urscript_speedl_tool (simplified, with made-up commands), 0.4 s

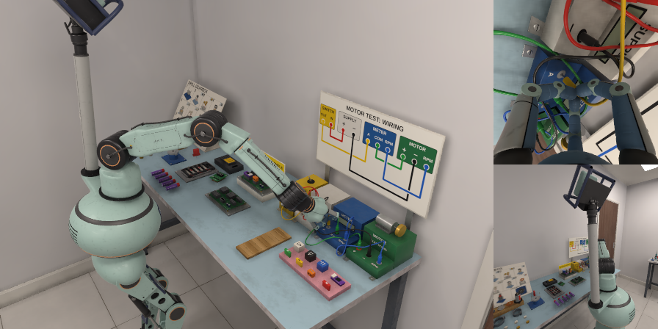R 285 920 1260, 60 68 42, 57 -73 39, 2, tips 0 -7 129, 9 3 133, -9 3 132. Base. Camera 998, -1 48 88, 100 2 0

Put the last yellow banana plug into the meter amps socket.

speedl(in_tool([0.002, -0.014, 0.012, 0.00, 0.00, 0.00]), a=5)
rq_move(250)
set_thumb([0.000, 0.005, -0.003])
set_index([-0.004, -0.004, -0.006])
set_middle([0.006, -0.004, -0.006])
set_base([0.000, 0.000, 0.000])
